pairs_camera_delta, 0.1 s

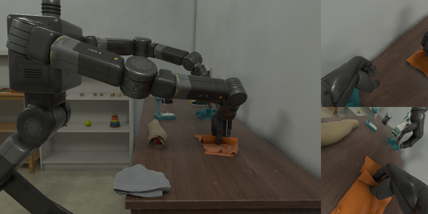R 208 123 952, -1 98 20, -2 -20 98, 11, tips 15 33 123, 21 57 125, 4 61 125, -13 55 122, -28 57 109. L 241 -6 1161, -2 99 13, -100 -3 7, 18, tips 15 -30 124, 21 -64 125, 4 -64 125, -12 -64 121, -28 -65 109. Base. Camera 1108, 1 -98 -18

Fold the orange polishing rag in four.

R: position x=-1 y=+6 z=-1 rotation rx=-0.4 ry=+0.0 rz=+0.2 grip=-8 thumb thumb_x=+0 thumb_y=+5 thumb_z=-1 index index_x=+0 index_y=-4 index_z=-1 middle middle_x=+0 middle_y=-3 middle_z=+0 ring ring_x=+0 ring_y=-1 ring_z=+0 little little_x=+0 little_y=+0 little_z=+0 | L: position x=+0 y=+0 z=+0 rotation rx=+0.1 ry=+0.0 rz=+0.0 grip=+1 thumb thumb_x=+0 thumb_y=+1 thumb_z=+0 index index_x=+0 index_y=+0 index_z=+0 middle middle_x=+0 middle_y=+0 middle_z=+0 ring ring_x=+0 ring_y=+0 ring_z=+0 little little_x=+0 little_y=+0 little_z=+0
